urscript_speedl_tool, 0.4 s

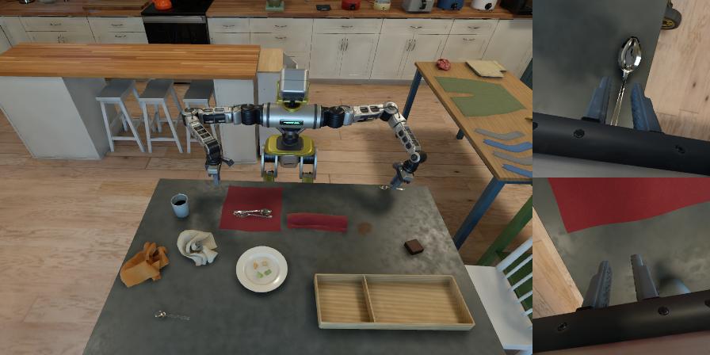R -254 1069 1138, 0 100 0, -6 0 -100, 26. L 673 1177 1206, -33 94 2, 4 0 100, 26. Base. Camera 1210, -1 68 73, 100 1 0

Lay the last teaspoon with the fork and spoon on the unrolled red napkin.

speedl(in_tool([0.000, 0.000, 0.000, 0.00, 0.00, 0.00]), a=5) # right
rq_move(194) # right
speedl(in_tool([-0.013, 0.001, 0.035, 0.00, 0.00, 0.00]), a=5) # left
rq_move(194) # left
set_base([0.000, 0.000, 0.000])
